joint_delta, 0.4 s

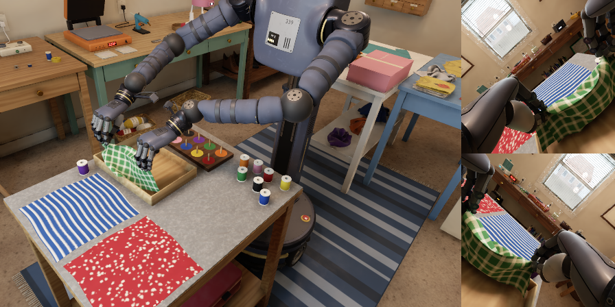R joints 46 38 -57 76 31 -26 30, 709 -213 893, 39 12 -91, 87 27 41, 0, tips 15 45 122, 21 57 125, 4 57 124, -12 53 121, -27 55 109. L joints 64 8 -90 68 4 -54 84, 693 -38 892, 40 -4 -92, -91 11 -40, 0, tips 16 -34 124, 24 -48 125, 5 -48 126, -13 -47 122, -28 -48 110. Torso joints 744. Base. Camera 1101 669 1525, -61 -53 -59, -69 72 7

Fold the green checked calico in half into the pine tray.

R404516572566381526554500t502513494i499490496m499497499r500500500l500500500 L470519477565402452568500t501479492i496511495m500508496r500500500l500500500 B500500500
